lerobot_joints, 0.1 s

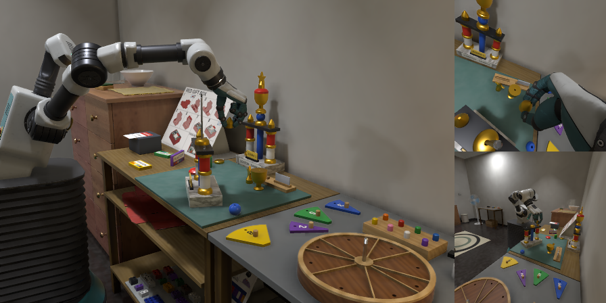R joints 4 134 61 154 -59 -14, 574 -574 970, 2 16 -99, 99 -14 0, 16, tips 14 31 124, 24 63 126, 6 60 125, -10 43 56, -22 42 51. Torso joints 77. Base. Camera -45 -1609 1210, 49 83 -27, 86 -51 0
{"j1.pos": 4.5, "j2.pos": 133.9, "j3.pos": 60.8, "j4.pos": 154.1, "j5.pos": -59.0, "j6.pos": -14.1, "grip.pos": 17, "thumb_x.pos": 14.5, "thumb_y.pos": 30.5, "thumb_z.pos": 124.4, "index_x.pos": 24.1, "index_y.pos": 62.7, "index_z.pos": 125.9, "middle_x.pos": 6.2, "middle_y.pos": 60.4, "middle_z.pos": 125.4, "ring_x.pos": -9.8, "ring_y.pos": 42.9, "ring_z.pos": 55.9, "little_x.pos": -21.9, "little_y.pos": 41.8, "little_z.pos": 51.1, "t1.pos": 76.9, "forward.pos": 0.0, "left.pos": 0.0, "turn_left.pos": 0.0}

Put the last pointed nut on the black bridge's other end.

{"j1.pos": 4.6, "j2.pos": 133.9, "j3.pos": 61.0, "j4.pos": 153.9, "j5.pos": -58.9, "j6.pos": -13.9, "grip.pos": 0, "thumb_x.pos": 16.5, "thumb_y.pos": 42.9, "thumb_z.pos": 121.2, "index_x.pos": 22.5, "index_y.pos": 53.5, "index_z.pos": 123.6, "middle_x.pos": 6.1, "middle_y.pos": 57.1, "middle_z.pos": 124.2, "ring_x.pos": -9.9, "ring_y.pos": 42.5, "ring_z.pos": 56.0, "little_x.pos": -21.3, "little_y.pos": 41.1, "little_z.pos": 51.3, "t1.pos": 76.9, "forward.pos": 5.2, "left.pos": -0.3, "turn_left.pos": -2.0}
